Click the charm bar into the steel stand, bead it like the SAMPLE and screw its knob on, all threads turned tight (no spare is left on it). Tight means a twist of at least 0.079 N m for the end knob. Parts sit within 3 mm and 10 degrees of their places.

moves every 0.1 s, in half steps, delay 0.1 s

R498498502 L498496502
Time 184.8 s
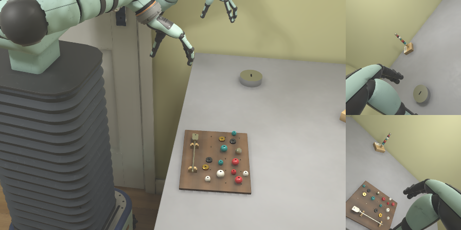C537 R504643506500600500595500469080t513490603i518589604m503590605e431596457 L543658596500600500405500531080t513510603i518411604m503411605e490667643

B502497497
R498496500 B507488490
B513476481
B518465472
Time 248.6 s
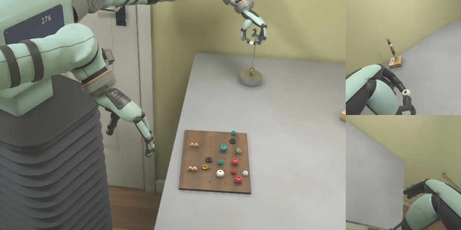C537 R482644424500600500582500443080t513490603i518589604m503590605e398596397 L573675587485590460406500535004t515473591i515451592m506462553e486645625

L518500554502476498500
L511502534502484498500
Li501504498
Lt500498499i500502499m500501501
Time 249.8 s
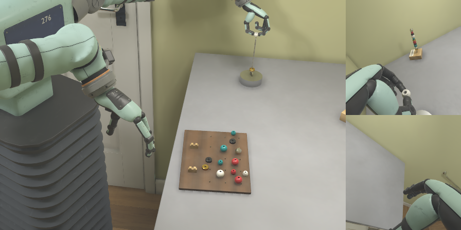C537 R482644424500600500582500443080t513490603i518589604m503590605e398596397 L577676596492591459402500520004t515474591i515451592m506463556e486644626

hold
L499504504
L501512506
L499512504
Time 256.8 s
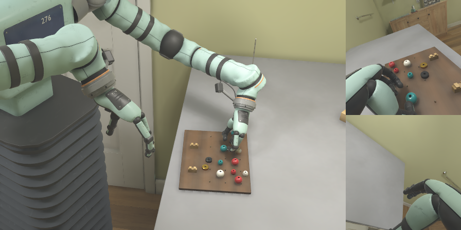C537 R482644423500600500582500443080t513490603i518589604m503590605e398596397 L542716500459591494486500599018t514482590i514439591m506463562e503671573

L492520499
L496510499
hold
hold
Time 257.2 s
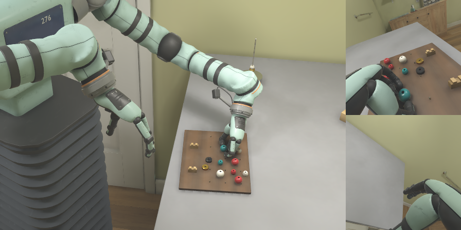C537 R482644423500600500582500443080t513490603i518589604m503590605e398596397 L541719500459591494486501599018t514482590i514439591m506463562e503672572

hold
L500496502t500495500i500505500
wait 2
Li501505500
Lt501499500
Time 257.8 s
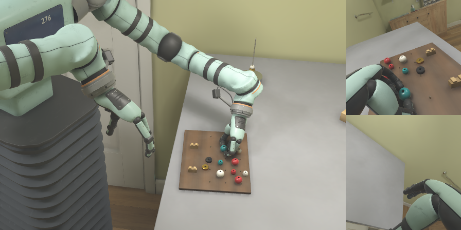C537 R482644423500600500582500443080t513490603i518589604m503590605e398596397 L541719500459591494486501599011t514477591i514444591m506463562e503672572

Lt501498500i501505500
Lt500501499i500500499
Lt500498498i500502498m500500498
Lt500497498m500500497
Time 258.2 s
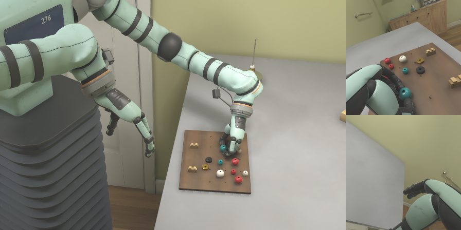C537 R482644423500600500582500443080t513490603i518589604m503590605e398596397 L541719500459591494486501599010t514478590i515447591m506463562e503672572

Lt500495499i500504499
Lm500500497
L498494500
L498480502i501505499m500500497
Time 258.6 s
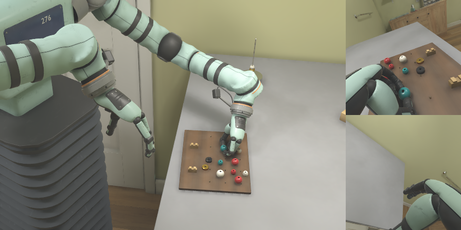C537 R482644423500600500582500443080t513490603i518589604m503590605e398596397 L541719500459591494486501599008t514476590i515447591m506463559e503672572

L499464506500498500500t501496499
L508452526500490500500e501492529
L516446551500482500500m500500498
L523450571500474500500
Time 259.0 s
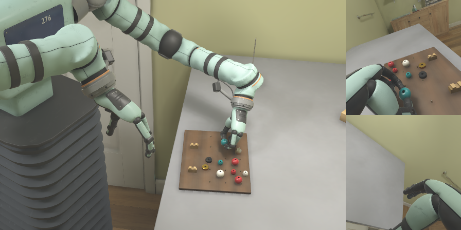C537 R482644423500600500582500443080t513490603i518589604m503590605e398596397 L543711504459591492480500598008t515476591i515448592m506463556e503670580

L527456583500470502500
L528458590498468502500t500495498m500499498
L530458590498468500500
L530458588500468500500
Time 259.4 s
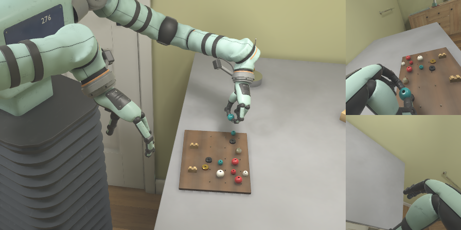C537 R482644424500600500582500443080t513490603i518589604m503590605e398596397 L549701522462591482458501591008t515476591i515448592m506463554e499665598

L529458586500468502500
L526460587500468502500
L528460588502468500500e478474549
L528458588502468500500
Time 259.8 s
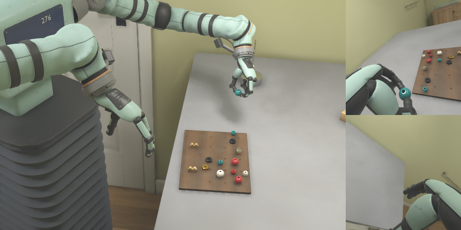C537 R482644423500600500582500443080t513490603i518589604m503590605e398596397 L556694539467591474439501579008t515476591i515448592m506462553e496660608

L528458588500468500500
L527458585500468500500
L527458585500468500500
L529458586500468500500
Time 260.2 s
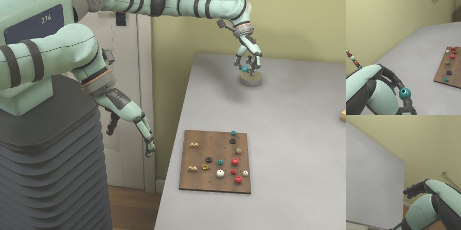C537 R482644424500600500582500443080t513490603i518589604m503590605e398596397 L564684561475591465419501559008t515476591i515448592m506462553e489651620

L527460585502468500500
L527462583502468498500
L527468583502470498500
L525480581502472500500
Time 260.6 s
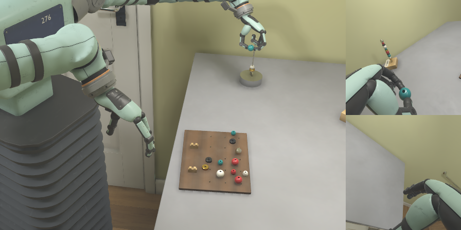C537 R482644424500600500582500443080t513490603i518589604m503590605e398596397 L571676580485591461407501537008t515476591i515448592m506462553e486644626

L524488575500474500500
L519496560500480500500
L512502540502488500500
L505500519502494498500
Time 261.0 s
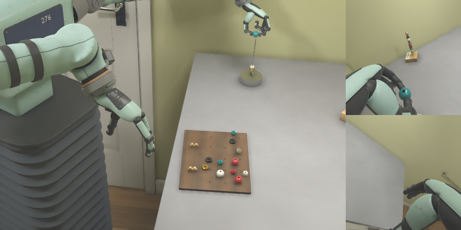C537 R482644424500600500582500443080t513490603i518589604m503590605e398596397 L577674595491590458402500521008t515476591i515448592m506462553e486643627

hold
hold
hold
hold
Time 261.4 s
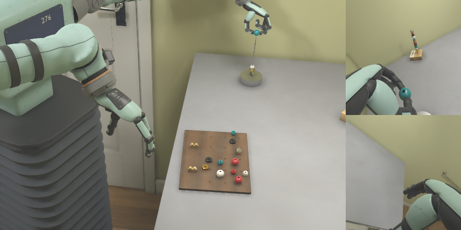C537 R482644423500600500582500443080t513490603i518589604m503590605e398596397 L577675597492591459402501520008t515476591i515448592m506462553e486643627

hold
L494496499
hold
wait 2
L498504500
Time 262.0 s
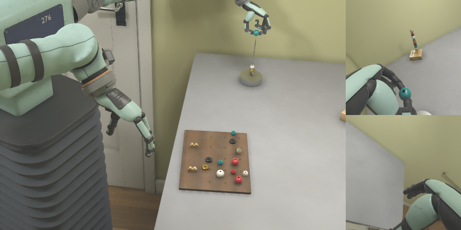C537 R482644424500600500582500443080t513490603i518589604m503590605e398596397 L577675597492591459402501520008t515476591i515448592m506462553e485643627

L500514502
L500514502
L498512500
hold
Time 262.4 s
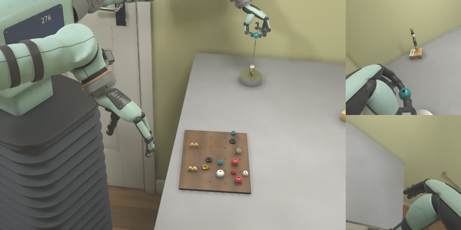C537 R482644424500600500582500443080t513490603i518589604m503590605e398596397 L577678597492591459402501520008t515476591i515448592m506462553e485644626

hold
hold
L496496499
L496500499
L498516500
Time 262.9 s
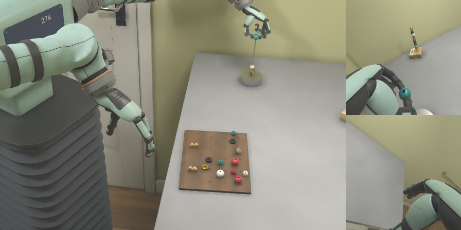C537 R482644424500600500582500443080t513490603i518589604m503590605e398596397 L577679597492591459402501520008t515476591i515448592m506462553e485645626

L498534500
L496554499
L496568499
L498570500
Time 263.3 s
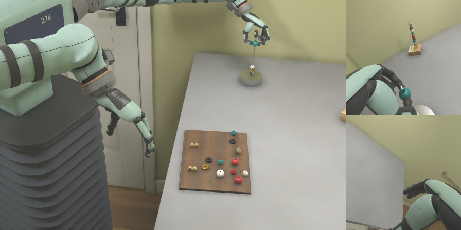C537 R482644424500600500582500443080t513490603i518589604m503590605e398596397 L577689597492591459402500520008t515476591i515447592m506462553e485652624

L498568500
L496552499
L496532499
L496514499
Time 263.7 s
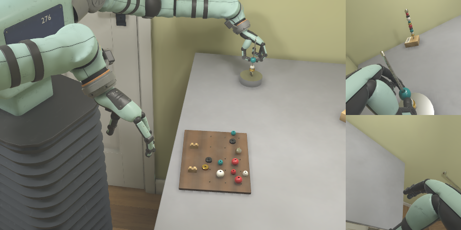C537 R482644424500600500582500443080t513490603i518589604m503590605e398596397 L577703597492591459402500520008t515476591i515448592m506462553e485658620

hold
hold
hold
hold
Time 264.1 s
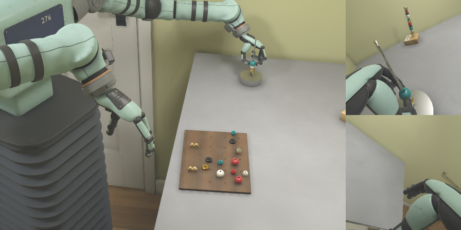C537 R482644424500600500582500443080t513490603i518589604m503590605e398596397 L577704597492591459402501520008t515476591i515447592m506462553e485658620

Lt500498499i500503499
L498494500t500499500i500501500
L498492500t500501500i500499500
L496490499t500502500i500498500
L498474502t500503500i500498500
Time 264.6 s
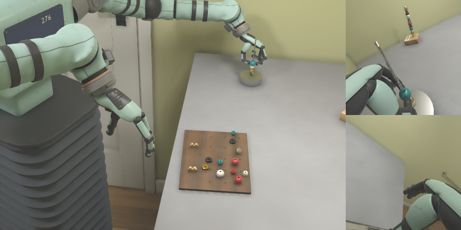C537 R482644424500600500582500443080t513490603i518589604m503590605e398596397 L577704597492591459402501520009t515477591i515446592m506462553e486658620

L499452506t500503500i500497500
L499424508t499504500i499495499m500501503
L498402510t499502499m500500505
L498394510t500501500m500500505
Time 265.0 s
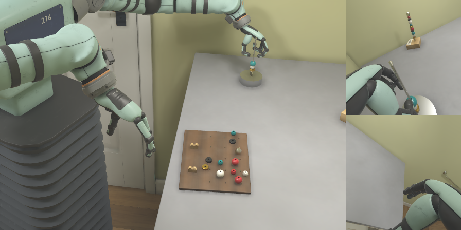C537 R482644424500600500582500443080t513490603i518589604m503590605e398596397 L578691598493591459402501520016t514481591i514442592m506463554e485650624

L496394501i500499500m500500505
L487416468m500501504
L477442429m500501504
L470474410502502500500
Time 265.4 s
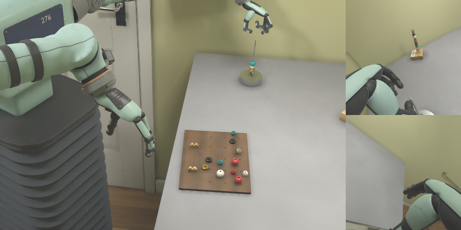C537 R482644424500600500582500443080t513490603i518589604m503590605e398596397 L576672594493591459402501520017t514481591i514440591m506463560e485640628

L467504401502504500500e498504500
L469528404504506499500
L470544408507508497500
L470550410507508497500
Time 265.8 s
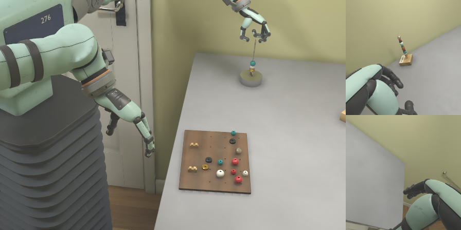C537 R482644423500600500582500443080t513490603i518589604m503590605e398596397 L570675573492593463403500523016t514481591i514440591m506464562e485641627

L470552410505508497500
L470552410507508497500
L470550412507508497500e522544465
L470550410506508499500e521554457
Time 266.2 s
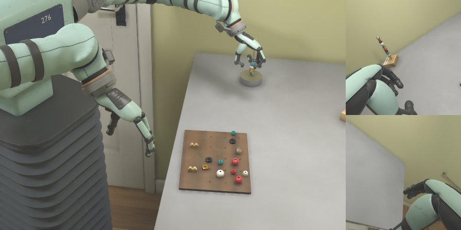C537 R482644424500600500582500443080t513490603i518589604m503590605e398596397 L564687554492595469404501528016t514481591i514440591m506464562e489649621

L470550410506508499500
L470550412507508497500
L470550412507508495500
L470548412507508497500
